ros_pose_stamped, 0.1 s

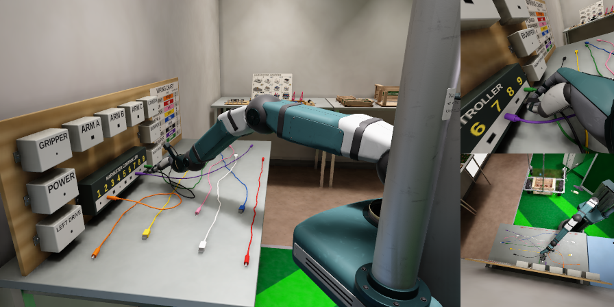R 854 324 68, 44 77 -47, 87 -50 0, 3, tips 17 34 124, 17 59 126, 7 45 63. Base. Camera -286 502 491, 87 -38 -31, -40 -91 -1
pose: {position: {x: 0.8537, y: 0.3237, z: 0.0683}, orientation: {x: -0.742, y: -0.429, z: -0.446, w: 0.259}}
gripper: {position: 0.0031}
thumb: {thumb_x: 0.0167, thumb_y: 0.0339, thumb_z: 0.1242}
index: {index_x: 0.0167, index_y: 0.0594, index_z: 0.1261}
middle: {middle_x: 0.0068, middle_y: 0.0447, middle_z: 0.0627}
base: {forward: 0.0000, left: 0.0000, turn_left: 0.000}

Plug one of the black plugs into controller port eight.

pose: {position: {x: 0.8538, y: 0.3245, z: 0.0682}, orientation: {x: -0.741, y: -0.429, z: -0.446, w: 0.259}}
gripper: {position: 0.0000}
thumb: {thumb_x: 0.0177, thumb_y: 0.0409, thumb_z: 0.1222}
index: {index_x: 0.0167, index_y: 0.0524, index_z: 0.1230}
middle: {middle_x: 0.0068, middle_y: 0.0447, middle_z: 0.0626}
